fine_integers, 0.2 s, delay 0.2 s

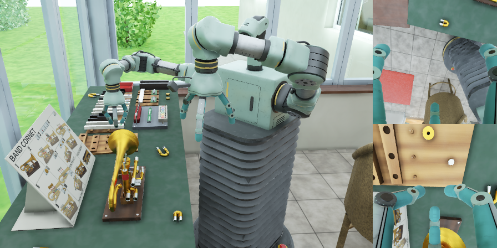R 407 -448 135, 0 1 -100, -41 91 1, 36, tips 0 -26 147, 23 13 147, -23 13 146. L 516 151 361, 0 0 -100, 0 -100 0, 142, tips 0 82 147, 71 -41 147, -71 -41 147. Base. Camera 1134 663 735, -66 -62 -43, -69 73 0
40690,-44789,13548,-6524,30706,99,3631,0,-2614,14662,2304,1274,14709,-2264,1276,14610,51630,15148,36103,-31415,2,23,14210,0,8201,14657,7110,-4103,14653,-7109,-4104,14653,0,0,0

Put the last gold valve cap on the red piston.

36310,-52956,7042,-4780,31062,9,3655,0,-2556,14625,2283,1291,14680,-2258,1321,14664,51620,15148,36108,-31413,0,28,14210,0,8202,14656,7110,-4103,14653,-7109,-4105,14653,-28,7,2
